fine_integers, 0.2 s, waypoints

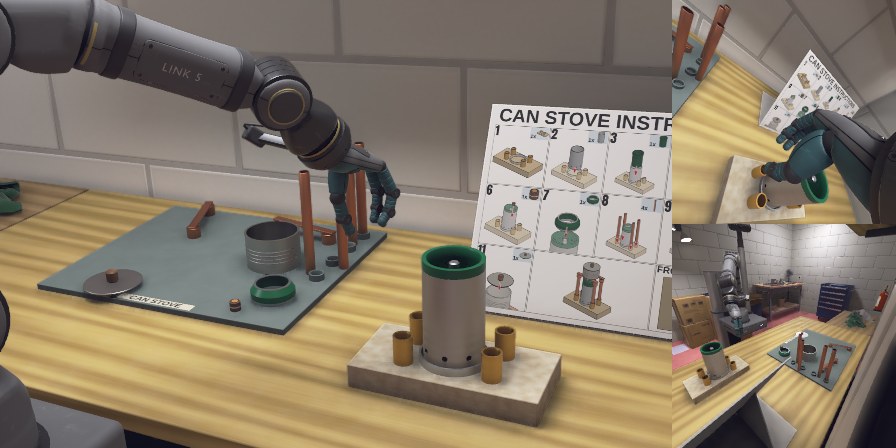R 470 -251 193, 6 -4 -100, 89 -44 7, 30, tips 13 18 104, 18 60 105, 3 61 105. Base. Camera -420 -670 573, 83 43 -36, 44 -90 -5
46964,-25071,19294,26180,16227,480,2967,1297,1822,10432,1802,6039,10541,322,6058,10544,0,0,0

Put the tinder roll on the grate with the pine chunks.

48008,-20215,17250,24406,19083,476,3037,1265,1792,10475,1799,5997,10519,325,6082,10565,-4,5,0
